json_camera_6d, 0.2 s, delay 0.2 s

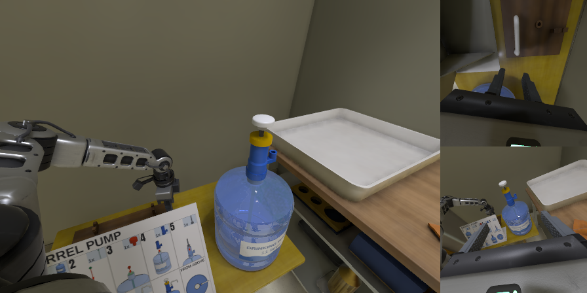R 338 84 76, -35 -19 92, 93 -9 34, 110. L -187 220 659, 0 85 53, -13 -53 84, 37. Base. Head 34 32. Camera 1265, 0 -85 -53
{"right": {"position": [0.338, 0.084, 0.076], "rotation": [-0.020, -0.978, -0.206, 0.935, -0.091, 0.343], "gripper": 0.110}, "left": {"position": [-0.187, 0.220, 0.659], "rotation": [-0.991, 0.074, -0.112, -0.134, -0.529, 0.838], "gripper": 0.037}, "base": [0.000, 0.000, 0.000], "head": [0.602, 0.562]}

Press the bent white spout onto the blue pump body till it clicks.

{"right": {"position": [0.338, 0.084, 0.076], "rotation": [-0.020, -0.978, -0.207, 0.935, -0.092, 0.343], "gripper": 0.110}, "left": {"position": [-0.209, 0.259, 0.686], "rotation": [-0.928, 0.233, -0.292, -0.371, -0.493, 0.787], "gripper": 0.034}, "base": [0.000, 0.000, 0.000], "head": [0.599, 0.561]}
